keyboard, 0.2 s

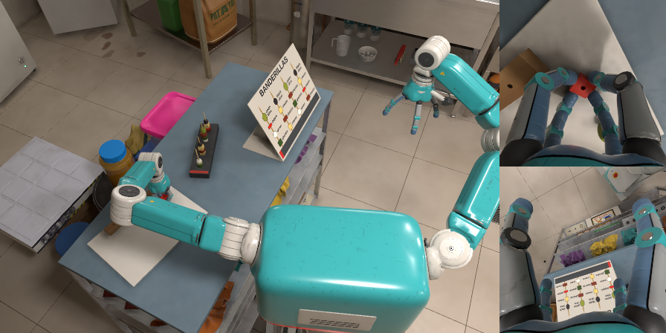R 437 878 884, 0 100 0, -99 0 12, 126, tips 0 -73 123, 72 0 123, 0 72 123, -72 0 123. L -397 1292 896, 1 100 1, 49 -1 87, 22, tips 0 18 124, 18 0 124, 0 -17 124, -18 0 124. Base. Camera 1313, -4 78 62, 100 5 0

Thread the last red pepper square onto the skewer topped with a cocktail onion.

L> r2 x7 thumb 0 -5 -1 index -3 0 -2 middle 0 4 -3 ring 2 0 -2
